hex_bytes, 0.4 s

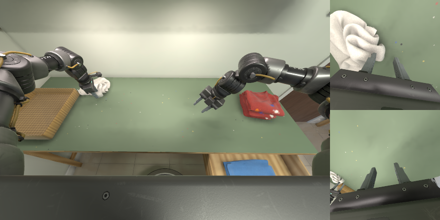R 195 492 372, -38 92 10, 71 36 -61, 50. L -478 556 538, -5 99 14, 37 14 -92, 48. Base. Head 0 54. Camera 1390, 0 81 58, 100 0 0

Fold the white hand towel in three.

8008008008008008008BD7FE7E196779F7ED80F8F4800800800800800
